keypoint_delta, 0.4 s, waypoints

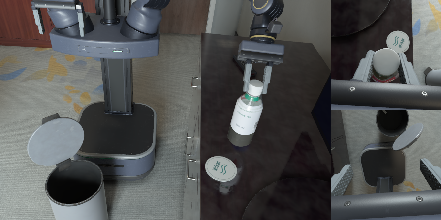R -288 372 815, 0 100 0, -100 0 1, 110. L 267 426 634, -9 79 -60, -99 0 15, 37. Camera 1409, 4 63 78, 100 -6 0

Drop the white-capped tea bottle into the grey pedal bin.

R500500500500500501500500501 L496468501507500499491500501
